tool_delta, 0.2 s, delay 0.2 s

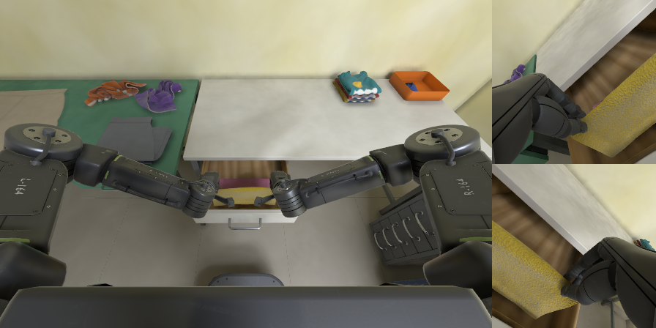R 98 581 311, 0 99 13, 0 -13 99, 2, tips 12 29 105, 18 44 106, 2 44 106, -11 38 103, -23 39 92. L -105 581 310, 0 99 13, 0 13 -99, 1, tips 12 -29 106, 18 -42 105, 3 -45 107, -11 -39 103, -23 -40 92. Base. Head 0 54. Camera 1409, 0 81 58, 100 0 0

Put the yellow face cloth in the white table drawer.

R500497535502500500498t503522491i499489495m501495498r500500500l500501500 L501503534498500500499t502475491i498512495m501508496r501501500l500500500
